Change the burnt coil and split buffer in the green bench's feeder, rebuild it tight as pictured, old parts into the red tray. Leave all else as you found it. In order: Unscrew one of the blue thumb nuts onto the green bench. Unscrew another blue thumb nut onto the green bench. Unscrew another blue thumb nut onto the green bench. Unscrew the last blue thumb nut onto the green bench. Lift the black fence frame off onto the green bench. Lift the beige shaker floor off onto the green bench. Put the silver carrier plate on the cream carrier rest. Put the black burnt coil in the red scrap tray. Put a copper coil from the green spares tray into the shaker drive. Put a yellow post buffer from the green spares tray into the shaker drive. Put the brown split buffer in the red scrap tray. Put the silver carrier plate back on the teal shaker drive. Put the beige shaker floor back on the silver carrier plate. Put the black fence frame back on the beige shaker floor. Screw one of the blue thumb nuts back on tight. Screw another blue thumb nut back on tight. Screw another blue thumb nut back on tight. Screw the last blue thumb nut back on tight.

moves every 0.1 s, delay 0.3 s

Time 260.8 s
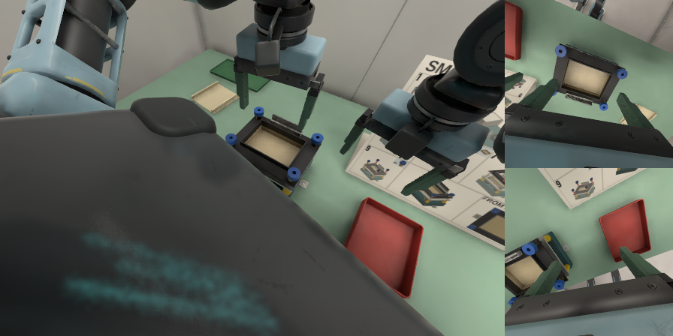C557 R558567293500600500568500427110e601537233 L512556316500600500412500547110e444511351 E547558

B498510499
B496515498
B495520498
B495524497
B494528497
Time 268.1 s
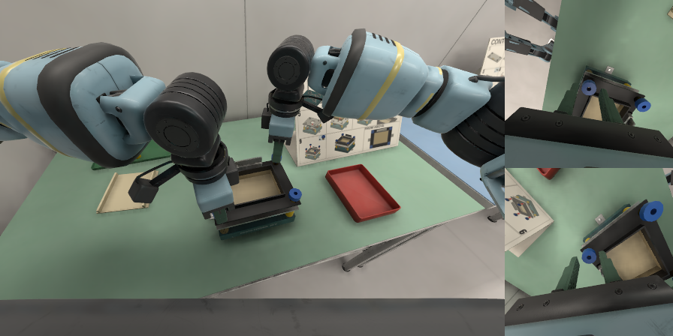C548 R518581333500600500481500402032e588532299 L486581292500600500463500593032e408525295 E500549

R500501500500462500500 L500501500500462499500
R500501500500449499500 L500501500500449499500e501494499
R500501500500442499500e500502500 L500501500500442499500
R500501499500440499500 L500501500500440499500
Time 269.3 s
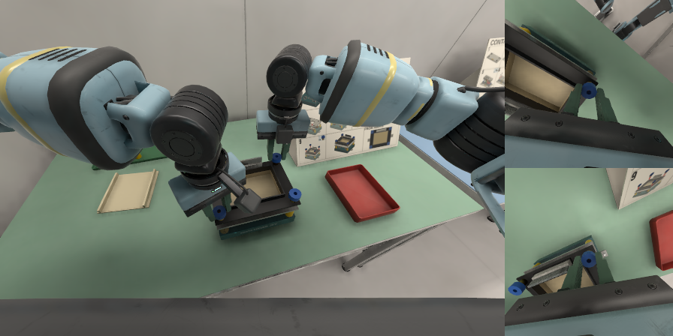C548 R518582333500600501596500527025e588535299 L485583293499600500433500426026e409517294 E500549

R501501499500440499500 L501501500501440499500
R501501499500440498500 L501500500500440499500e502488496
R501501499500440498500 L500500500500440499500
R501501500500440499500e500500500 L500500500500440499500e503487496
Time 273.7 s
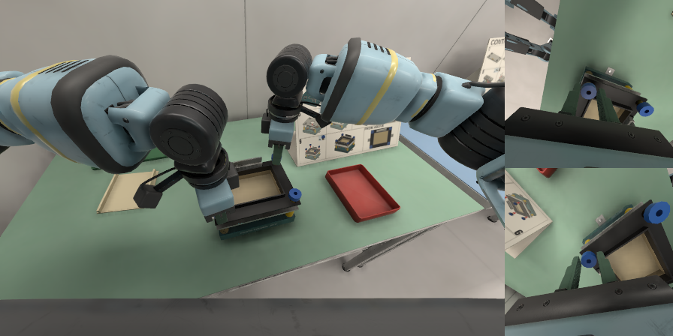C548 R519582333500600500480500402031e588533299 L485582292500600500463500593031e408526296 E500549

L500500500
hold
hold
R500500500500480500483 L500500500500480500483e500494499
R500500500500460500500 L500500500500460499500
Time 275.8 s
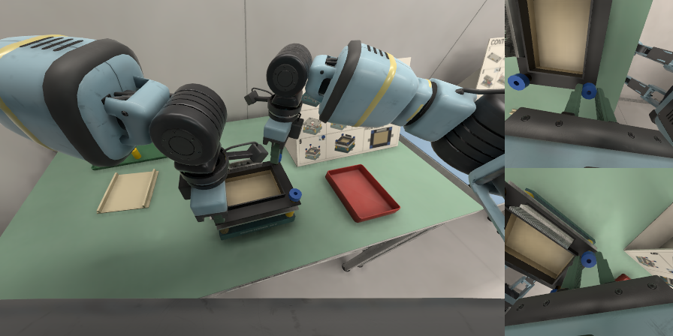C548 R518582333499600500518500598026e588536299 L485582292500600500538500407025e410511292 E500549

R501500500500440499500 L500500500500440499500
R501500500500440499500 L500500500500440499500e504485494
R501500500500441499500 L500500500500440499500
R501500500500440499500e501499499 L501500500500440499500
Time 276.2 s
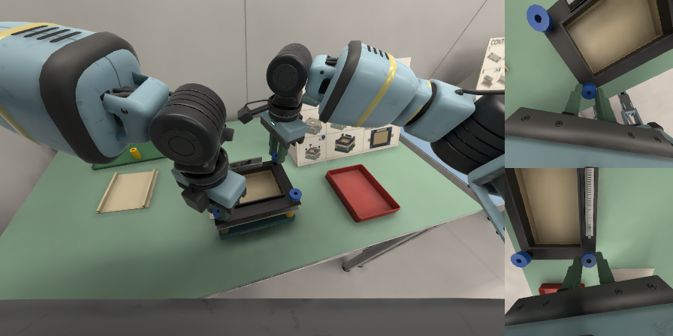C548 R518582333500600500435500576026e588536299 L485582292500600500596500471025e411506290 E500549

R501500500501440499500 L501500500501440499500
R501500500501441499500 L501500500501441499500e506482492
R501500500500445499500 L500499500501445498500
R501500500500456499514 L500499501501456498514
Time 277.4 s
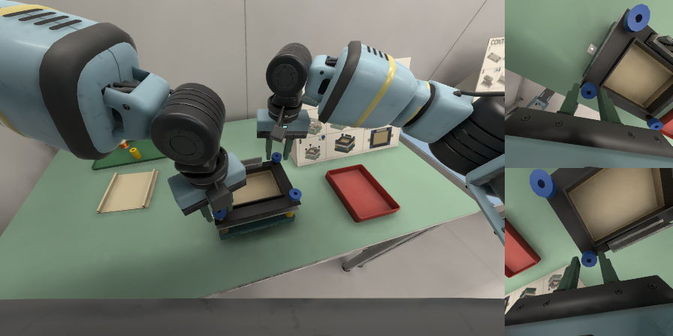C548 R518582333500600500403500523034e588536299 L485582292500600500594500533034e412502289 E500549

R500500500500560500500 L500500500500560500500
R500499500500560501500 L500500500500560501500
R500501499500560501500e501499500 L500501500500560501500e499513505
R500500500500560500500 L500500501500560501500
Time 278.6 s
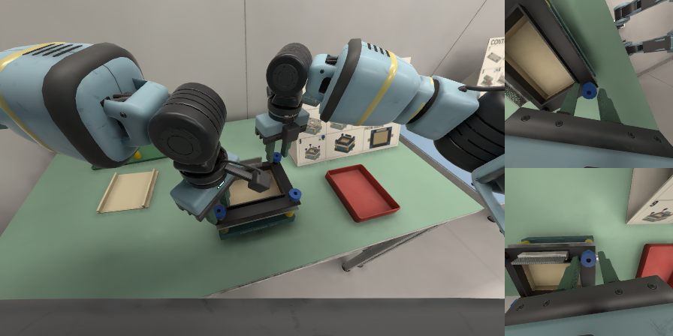C548 R518582333500600500597500524034e588535299 L485582292500600500431500428034e409518294 E500549

R500500500500560501500 L500500500500560501500
R500499500500560501500 L500500500500560500500e498508501
R500500500500560500500 L500500500500560501500
R500500500500559500497 L500500500500559501497
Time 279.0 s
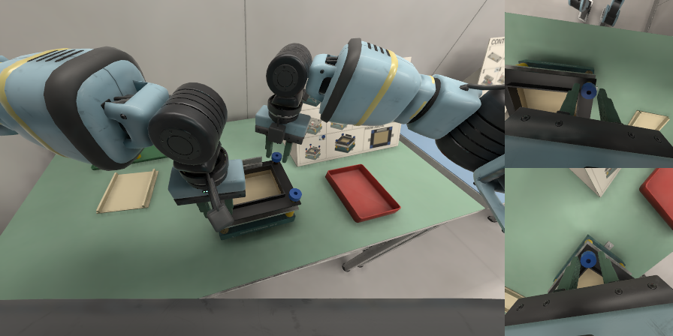C548 R518582333500600501579500439034e588533299 L485582292500600500400500508034e409521295 E500549

R500501500500555501507e501498500 L501501500499555501507e500508502
R500500500500547501500 L500500500499547500500
R500500500500528500500 L500499500500528500500
R500500500500510500500 L500500500500510500500
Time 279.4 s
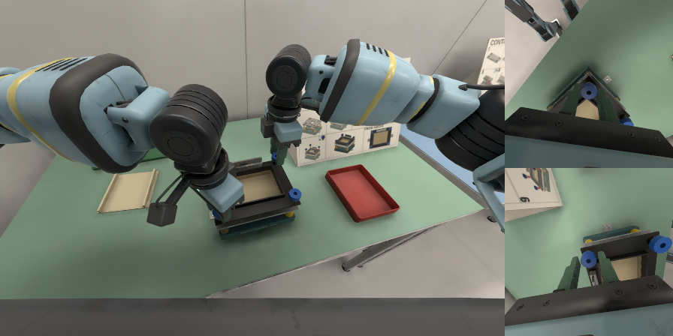C548 R518582333500600500506500400031e588533299 L485582292500600500441500581031e408525296 E500549

hold
L500501500500500500500
L500500500
hold
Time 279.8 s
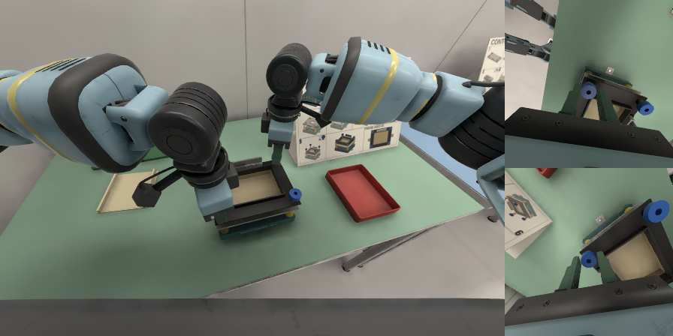C548 R519582333500600500481500402031e588533299 L486582292500600500463500593031e408526296 E500549

hold
R500500500500480500483 L500500500500480500483
R500500500500460500500e500500500 L500500500500460500500e500493499
R500500500500448500500 L500500500500448499500
R500500500500443499500 L500500500501443499500e500491498
R500500499500440499500 L500500500500440499500
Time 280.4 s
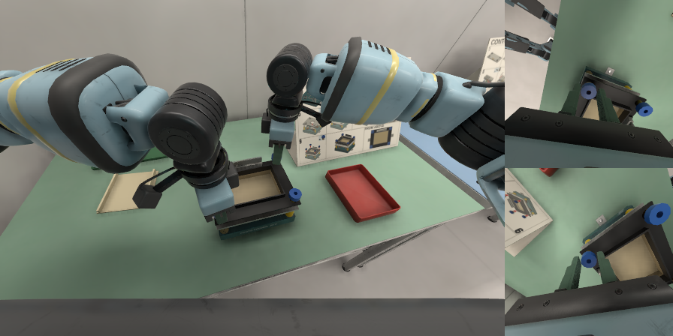C548 R519582333500600500501500400028e588533299 L486582292500600500446500584027e408525296 E500549

R500500499500440499500e500501500 L500500500500440499500e501490498
R500500499500440499500 L500500500500440499500
R500500499500440499500 L500500500500440499500e501490498
R500500499500440499500 L500500500500440499500
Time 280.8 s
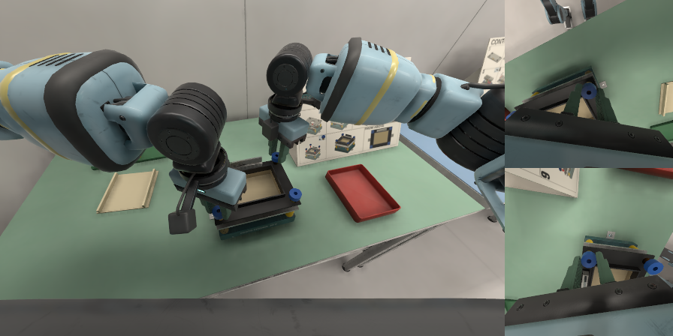C548 R518582333500600501575500434027e588534299 L485582292500600500401500515027e408521295 E500549

R501500499500440499500e500500500 L500500500500440499500e501490497
R501500499500440499500 L500500500501440499500
R501500499500440499500 L501500500501440499500
R501500499500440498500e499500500 L501500500501440499500e501489497
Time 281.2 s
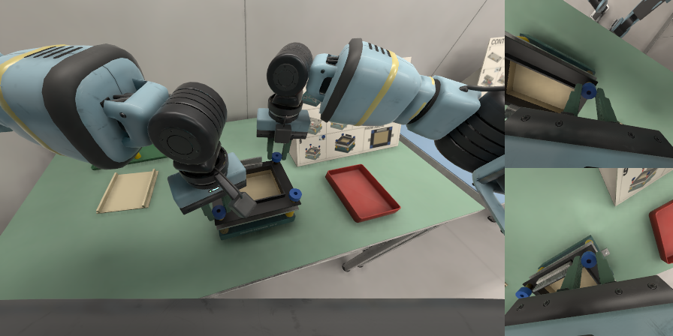C548 R518582333499600501599500516027e588535299 L485582292500600500426500433027e409517294 E500549

R501500499500440498500 L501500500501440499500
R501500499501440499500 L500500500501440499500e501488496
R501500499501440499500 L500500500501440499500
R502500500501440499500e500499500 L501500500501440499500e502486495
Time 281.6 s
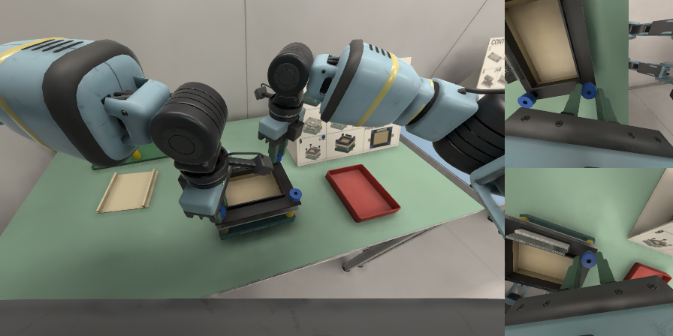C548 R518582333499600500550500587027e588536299 L486582292499600500505500400026e410513293 E500549

R502500500501440499500 L501500500501440499500
R502500500501440499500 L501500501501440499500e503486495
R501500500501440499500 L500500501500440499500
R501500500501440499500e500499500 L500500500500440499500e504485494
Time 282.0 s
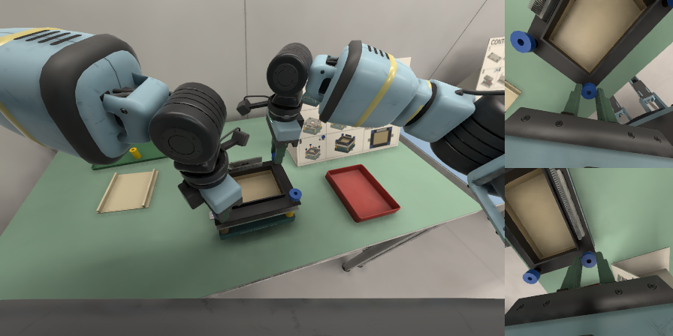C548 R518582333499600500463500593027e588536299 L486582292500600500581500441026e411507291 E500549

R501500500500440499500 L500499500500440499500
R501500500500440499500 L501499501500441499500
R501500500500441499500e501500500 L501499501501441499500e506484493
R501500500500445499500 L500499501501445499500
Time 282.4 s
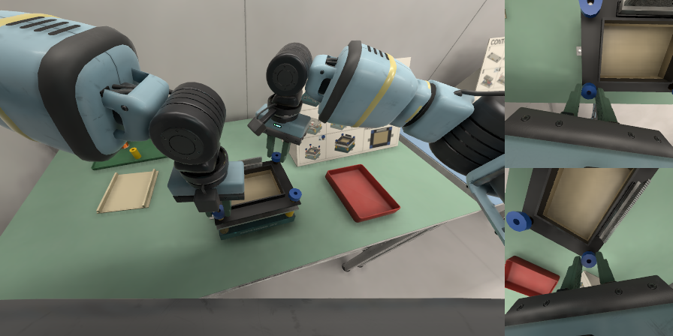C548 R518582333500600500405500530027e588536299 L485582292500600500597500526026e413501288 E500549

R501500500500456499515 L500499501501456499515e505486493
R501500500500491499507 L500499501501491499508
R500500500501528500500 L500500500500528500500
R499501500500550500500e500499500 L500501499500549501500e494514506
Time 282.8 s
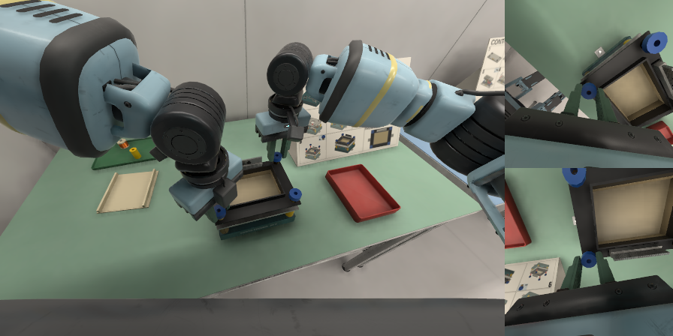C548 R518582333500600500413500450027e588537299 L485582292500600499546501589026e415495286 E500549

R500500501500558500500 L500500501500557501500
R500499500500560500500 L500500500500560501500e494514506
R500499500500560501500 L500500500500560500500
R500500500500559501500e500497500 L500500500500560501500e495514506
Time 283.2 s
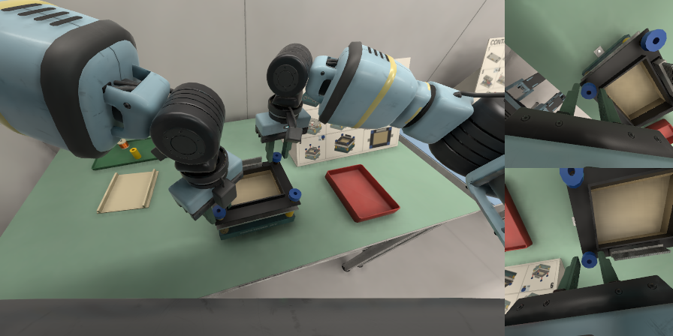C548 R519582332500600500400500490034e588536299 L486582292500600500578500562034e413500288 E500549

R500501500500560500500 L500500500500560501500
R500500500500560500500 L500500500500560501500e497511504
R500500500500560500500 L500501500500560501500
R500499500500560501500e500497500 L500500500500560501500
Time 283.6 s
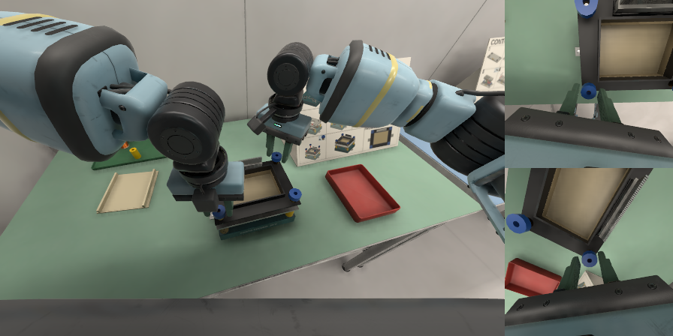C548 R519582333500600500429500571034e588536299 L486582292500600500598500478034e411507290 E500549

R500500500500560501500 L500500500500559501500
R500500500500560500500 L500500500500559501500e499509503
R500501500499560500500 L500501500500560501500
R500500500500560501500e500497500 L500500500500560501500
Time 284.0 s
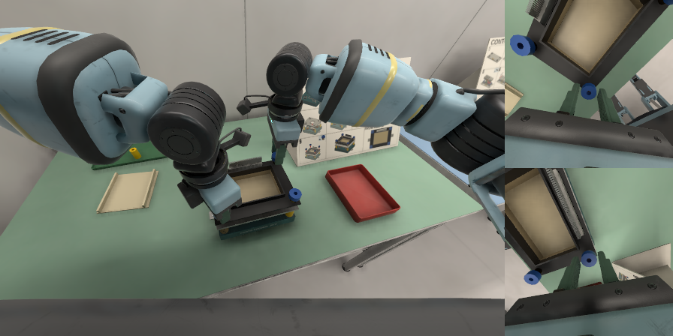C548 R518581333500600501511499599034e588535299 L485582292500600500544500410034e409512292 E500549

R500501500500560501500 L500500500500560501500
R500499500500559501500 L500500500500560501500e500510504
R500500500500559501500 L500500500500560501500
R500500500500560500500e500497500 L500500500500560501500e500507501
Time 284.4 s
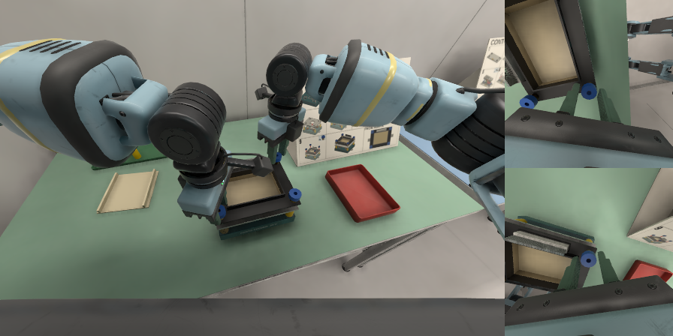C548 R519582333500600501584499554034e588535299 L485582292500600500459500409034e409517294 E500549

R500501500499560500500 L500501500500560501500
R500499500500560501500 L500500500500560501500e500508502
R500499500500560501500 L500500500500560501500
R500500500500560500500e500496500 L500500500500560501500e499507500
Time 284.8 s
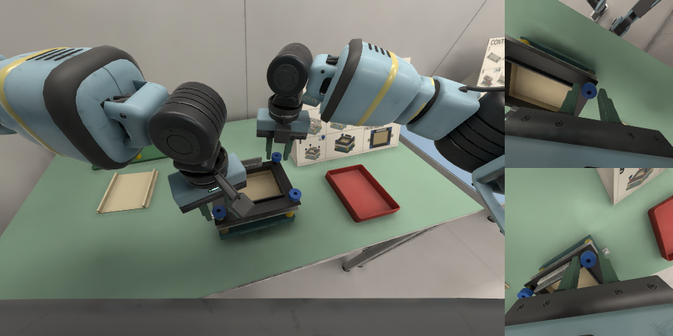C548 R518582332500600500595500469034e588534299 L485581292500600500403500475034e408521295 E500549

R500501500500559500497 L500501500499559501497
R500499500500555501500 L500500500500554501507
R500500500500547501500e501497500 L500500500500547500500e500506500
R500501500500529500500 L500500500500529500500
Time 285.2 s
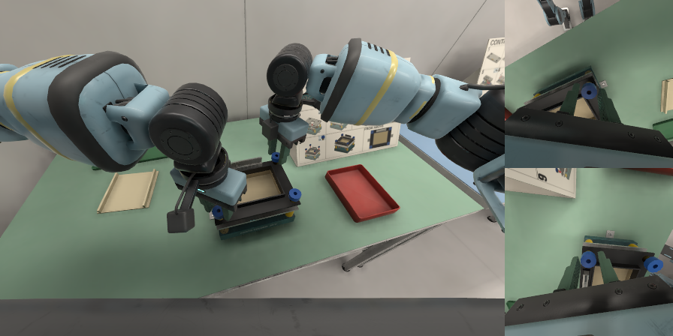C548 R518582333500600500536500407034e588533299 L485582292500600500420500560034e408524295 E500549

hold
hold
L500500500500500500500
hold
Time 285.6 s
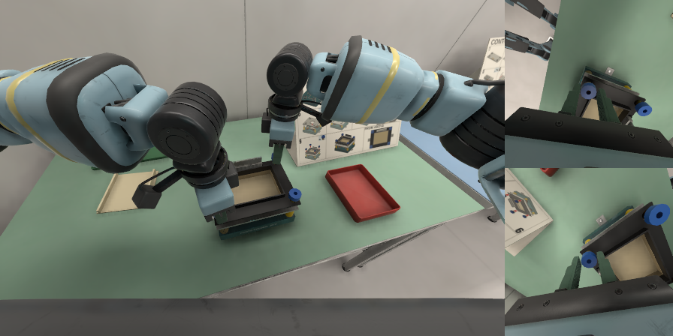C548 R518582333500600500481500402031e588532299 L485582292500600500463500593031e408526296 E500549

hold
R500500500500480500483 L500500500500480500483
R500500500500460500500 L500500500500460500500
R500500500500448500500 L500500500500448499500e500491498
R500500500500443499500 L500500500500442499500
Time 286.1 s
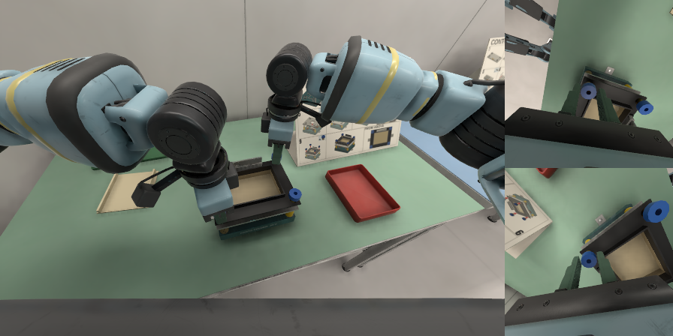C548 R518582333500600501492501400027e588532299 L485582292500600500453500588027e408526296 E500549

R500500499500441499500e500500500 L500500500500440499500
R500500499500440500500 L500500500500440499500
R500500499500440500500 L500500500501440499500e501488497
R500500499500440499500 L500500500501440499500
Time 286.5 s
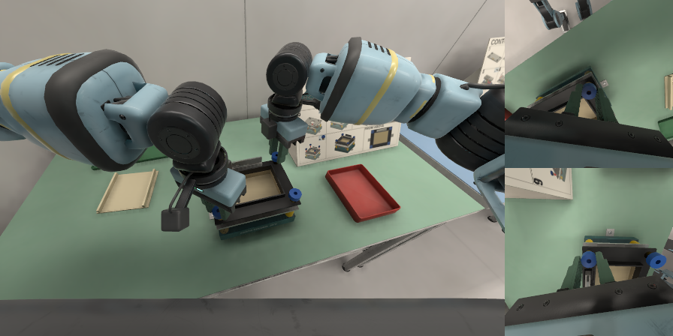C548 R518581333500600501567500426027e588533299 L485581292500600500403500526025e408522295 E500549

R501500499500440499500 L500500500501441499500
R501500499500440499500e501500500 L500500500500440499500e500491497
R501500499500440499500 L500500500500440499500
R501500499500440499500 L500500500501440499500e500490497
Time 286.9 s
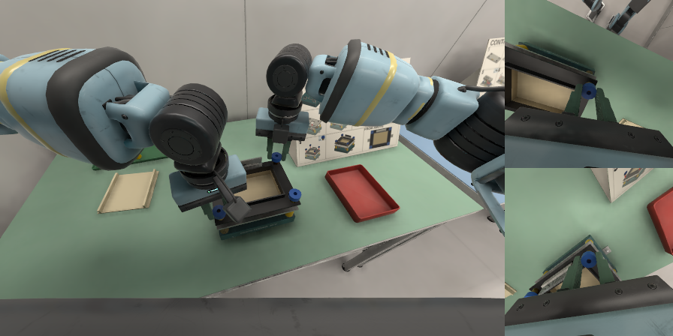C548 R518582333500600501600500505027e588535299 L485582292499600500419500442025e409519294 E500549

R501500499500440499500 L500500500501440499500e502487496
R501500499500440498500 L500500500501440499500
R501500499500440498500 L500500500501440499500
R501500500500440499500e500500500 L500500500501440499500e502488496
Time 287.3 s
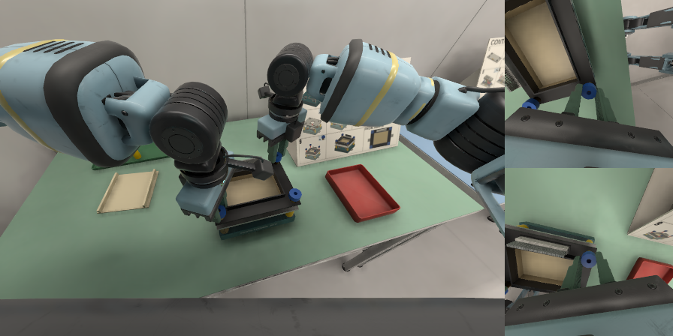C548 R518582333499600501559500581026e588535299 L485582292500600499494499400025e409514293 E500549

R500500500500440500500 L500500500501440499500
R500500500500440499500 L500500500501440499500e503486495
R500500499500440499500 L500500500501440499500
R500500499500440500500e501500500 L500500500500440499500e504484494
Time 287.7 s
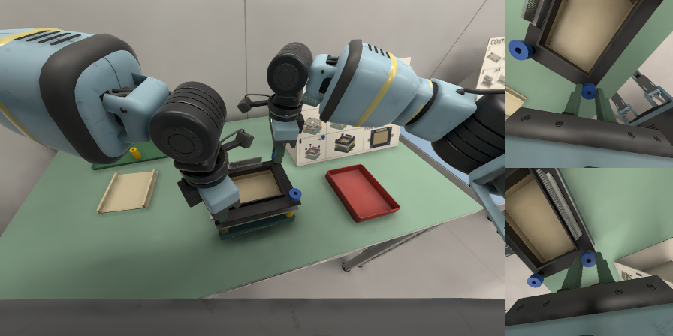C548 R518582333500600500474500597025e588536299 L485582292500600500574500433025e410509291 E500549

R500500499500440500500 L500500500500440499500
R500500499500440499500 L500500500501440499500
R500500499500440499500e500500500 L500499500501441499500e505486494
R501500499500441499500 L500499500501441499500
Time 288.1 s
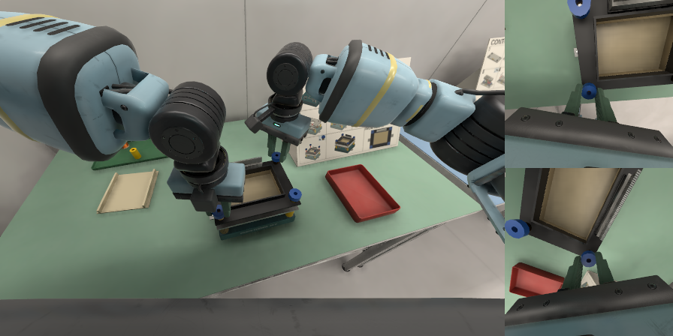C548 R518582333500600500409500541025e588536299 L485582292500600500599500515025e412503289 E500549

R501500499500445499500 L501499500501445499500e506483492
R501500499500456499515 L501499500501456499514
R501500499500491500509 L500499500501491499509
R501500499500528500500e500497500 L500500500501528500500
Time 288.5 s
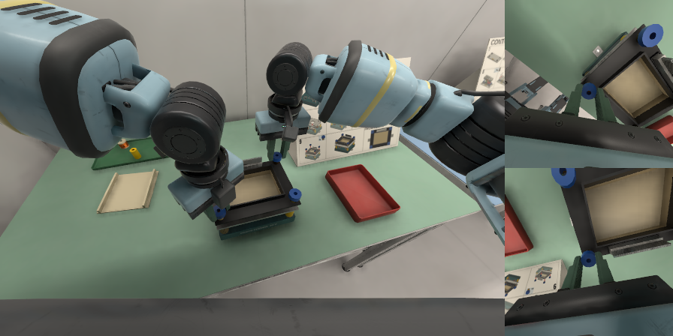C548 R518581333500600500409500458025e588537299 L485582292499600499553501585025e415497286 E500549

R501500499500550500500 L500500500500550500500
R501500499500558500500 L500500500500557501500e494515507
R501500500499560500500 L500500500500559501500
R500500500499560500500e499497500 L500500500500560501500e496513505
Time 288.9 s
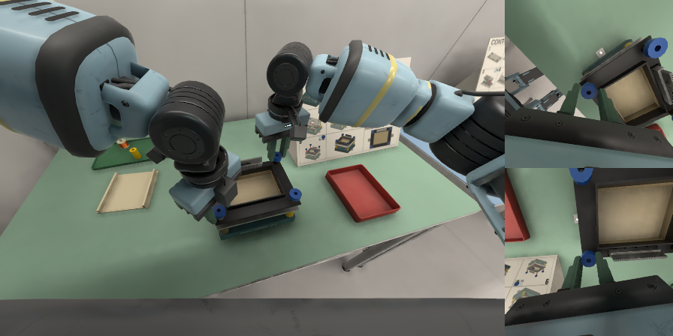C548 R518581333500600501402500479033e588536299 L486581292500600500571500570034e413499287 E500549

R500501500500560500500 L500501500500560501500
R500499500500560500500 L500500500500560501500
R500499500500560501500e500498500 L500500500499560501500e497513505
R500500500500560501500 L500500501500560501500
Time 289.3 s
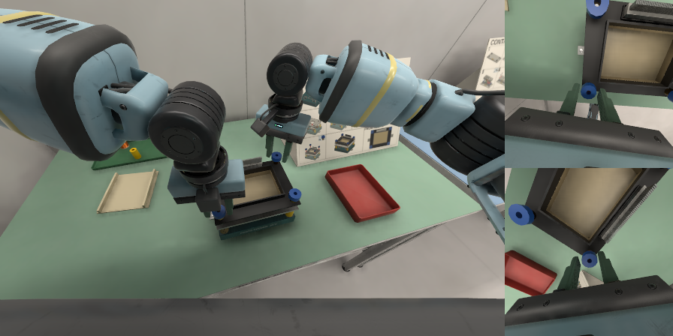C548 R519582333500600500422500563034e588536299 L485581292500600501599500489034e411505290 E500549

R500500500500560500500 L500500500500560501500e499511504
R500500500500560500500 L500501499500560501500
R500500500500560500500e500497500 L500500500500559501500e498511503
R500501500499560501500 L500501500500559501500
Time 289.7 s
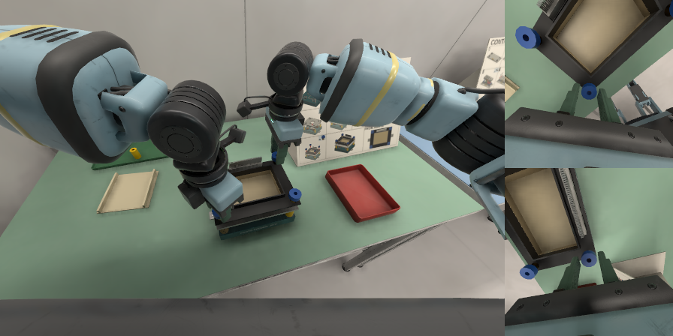C548 R519582333500600500500500600034e588536299 L485581292500600500554500416034e410511292 E500549

R500500500500560501500 L500500500500560501500e498511503
R500499500500560500500 L500500500500560501500
R500500500500560500500e499498500 L500500500500560501500e499508503
R500501500500560501500 L500500500499560501500
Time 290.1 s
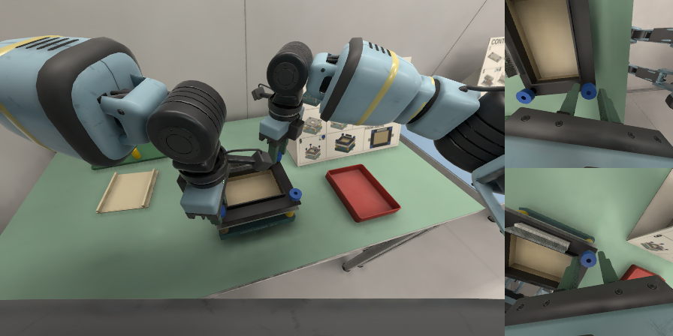C548 R518581332500600500578500563034e588535299 L485581292500600500469500405034e409516293 E500549

R500500500500560501500e501496499 L500500500500560501500e500508503
R500500500500560501500 L500501500500560501500
R500499500500559500500 L500500500500560501500e499508502
R500500500500559500500 L500500500500560501500
